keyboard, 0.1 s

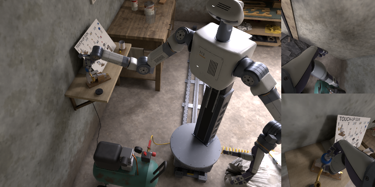R -417 1050 1214, -24 96 -12, -45 0 89, 28, tips 15 17 124, 15 77 125, 7 43 73, -10 40 62, -22 40 57. L 328 863 373, -88 47 10, -15 -46 87, 96, tips 15 12 123, 21 -106 124, 4 -106 125, -13 -107 122, -28 -104 102. Base. Camera 1215, -3 74 67, 100 3 0

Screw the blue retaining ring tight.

R> a1 q12 x1 little 0 0 1
